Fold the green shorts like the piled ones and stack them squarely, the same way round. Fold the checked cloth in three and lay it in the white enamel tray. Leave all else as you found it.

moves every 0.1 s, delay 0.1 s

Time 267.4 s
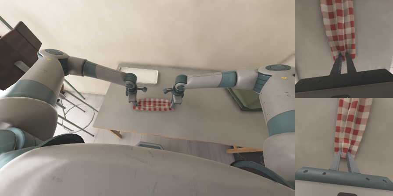C558 R549672341500600500500500600024e622570314 L477672344501600499500499400017e399571340 E508558

R500499500508500500500 L500499501509500501500
R500499501509500500500 L500499501509500501500
R500499501509500500500 L500499501509500500500
R501498501509500500500 L500498501509500500500
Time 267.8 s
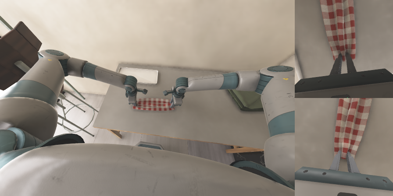C558 R549671341500600507500493600024e623570313 L477671344500600507500507400017e399572340 E508558

R500498500509500500500 L499498501509500500500
R500498500509500500500 L500498501509500500500
R500498500509500500500 L500498500509500500500
R500498501509500500500 L500498500509500500500
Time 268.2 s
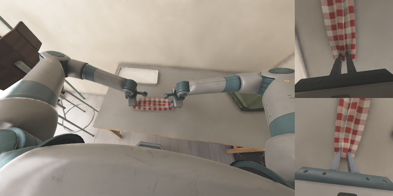C558 R549671341500599517500483599024e625571312 L477671345500599517500517401017e399573340 E508558

R500497501509501500503 L500497501509500500503
R500496501509500500500 L500497501509500500500
R500496501509500500500 L500497501509500500500
R500495501509500500500 L500496501509500500500
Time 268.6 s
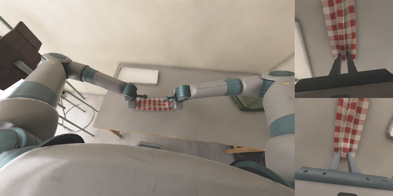C558 R549670342500596527500473596027e626573310 L477670345500596527500527404020e399575339 E508558

R500495501509500500504e501503498 L500496501509500500504
R500494502509500500500e501503498 L500495501509500500500e504504501
R499493502509500500503 L500495502509500500503e504503501
R500493502508500500500 L500494502509500500500
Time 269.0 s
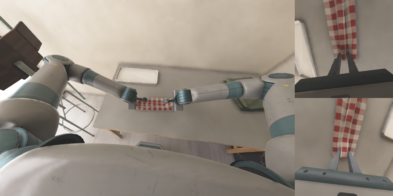C558 R549668343500593537500463593031e627575309 L477669345500593537500537407024e400577339 E508558

R500492502508500500500 L500494502508500500500
R500493502507500500500 L500494502507500500500
R500493502506500500505 L500495502505500500505
R500493502504500500500 L500495502504500500500
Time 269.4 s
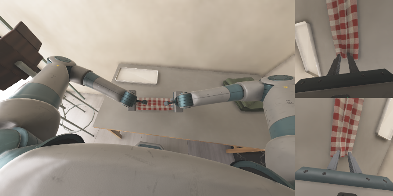C558 R549666344500589545500455589034e628576308 L477668347500589545500545411027e401579339 E508558

R500493502504500500500 L500495502504500500500
R500494503 L500495502
R500494503502500500504 L500495502502500500504
R500495503 L500496503
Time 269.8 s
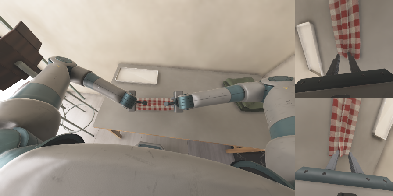C558 R549665344500587549500451587039e628577307 L477666347500587549500549413032e401579339 E508558

R500495503 L500496503
R500495503 L500496503
R500496503 L500496503
R500497502
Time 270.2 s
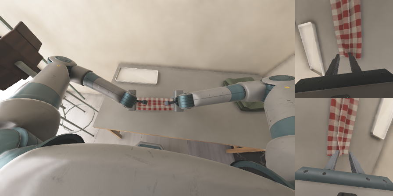C558 R549663346500587549500451587043e629576307 L477665349500587550500550413036e401578339 E508558

R500498501500500500503 L500498501500500500503
hold
L500499499
hold
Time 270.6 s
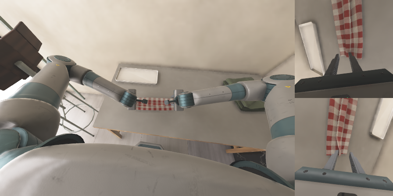C558 R549662347500587549500451587046e629575307 L477665349500587550500550413039e401578340 E508558

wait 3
R500502498499500500496
R500505497498500500491
R500507497497500499500
R500508497497500499494
